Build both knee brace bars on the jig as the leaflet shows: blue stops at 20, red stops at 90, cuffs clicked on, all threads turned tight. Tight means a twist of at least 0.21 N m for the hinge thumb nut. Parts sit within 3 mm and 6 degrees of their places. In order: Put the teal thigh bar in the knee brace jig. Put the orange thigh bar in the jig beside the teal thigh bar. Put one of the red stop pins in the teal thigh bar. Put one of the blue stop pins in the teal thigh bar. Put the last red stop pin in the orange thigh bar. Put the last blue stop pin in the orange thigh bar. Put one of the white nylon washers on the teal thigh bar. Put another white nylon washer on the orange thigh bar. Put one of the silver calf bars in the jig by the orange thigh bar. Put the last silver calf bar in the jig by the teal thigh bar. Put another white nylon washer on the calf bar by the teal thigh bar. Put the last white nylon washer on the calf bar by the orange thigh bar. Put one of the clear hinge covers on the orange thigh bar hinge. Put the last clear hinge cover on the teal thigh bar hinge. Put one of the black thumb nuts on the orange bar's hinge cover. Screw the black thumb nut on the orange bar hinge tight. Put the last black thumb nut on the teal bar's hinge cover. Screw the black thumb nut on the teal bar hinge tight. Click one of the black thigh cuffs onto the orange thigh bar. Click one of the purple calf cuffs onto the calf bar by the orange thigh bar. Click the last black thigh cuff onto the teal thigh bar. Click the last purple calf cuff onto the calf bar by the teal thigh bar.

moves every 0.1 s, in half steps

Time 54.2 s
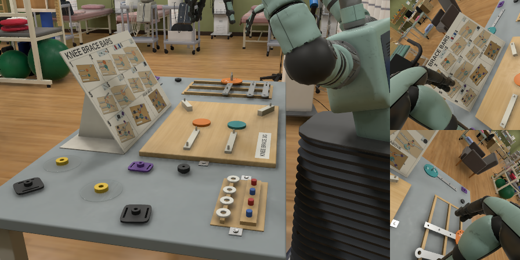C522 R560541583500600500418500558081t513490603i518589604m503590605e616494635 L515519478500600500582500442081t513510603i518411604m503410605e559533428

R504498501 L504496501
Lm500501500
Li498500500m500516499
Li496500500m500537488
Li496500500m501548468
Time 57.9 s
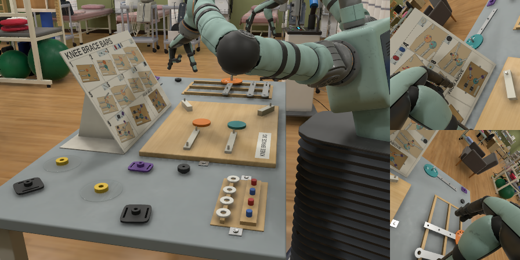C522 R560541583500600500418500558081t513490603i518589604m503590605e616494635 L494561538506600501581495442061t513511603i513411604m505463563e528534453

L500510516500500506500e497482510
L499508512498498506500e497482512
L498506508498498506500e498486508
L498506506501500504500e499494504
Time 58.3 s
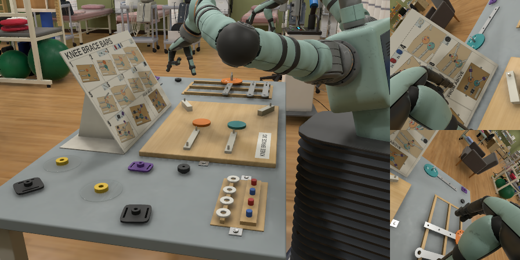C522 R560541584500600500418500558081t513490603i518589604m503590605e616494635 L492564541502600500582498443061t513511603i513411604m505463563e528530455

L499504504e498494506
L501502502499500502500e498492506
L501500502e498492506
L503500503499500502500
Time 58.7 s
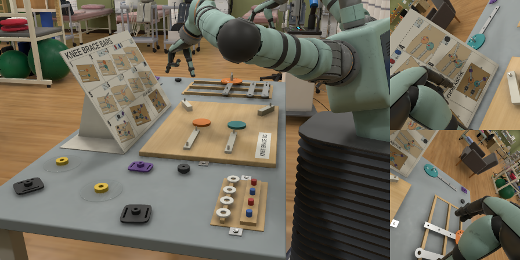C522 R560541583500600500418500558081t513490603i518589604m503590605e616494635 L492565541501600500582499442061t513511603i513411604m505463563e529528455

hold
L502496501
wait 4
L504494501
L506492500
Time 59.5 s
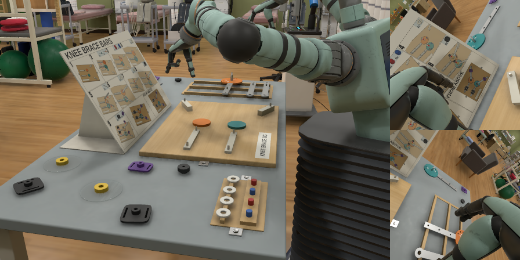C522 R560541583500600500418500558081t513490603i518589604m503590605e616494635 L492565541500600500582499442061t513511603i513411604m505463563e528528455

hold
hold
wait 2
Ri498500500m500490501
Ri497500500m500463490
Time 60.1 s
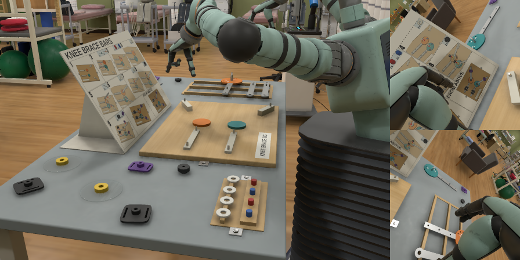C522 R560541583500600500418500558081t513490603i518589604m503588605e616494635 L492565541500600500582499442061t513511603i513411604m505463563e529528455

Ri496500500m501450470
Rm502460461
Ri498500500m502481469
Rm501495485
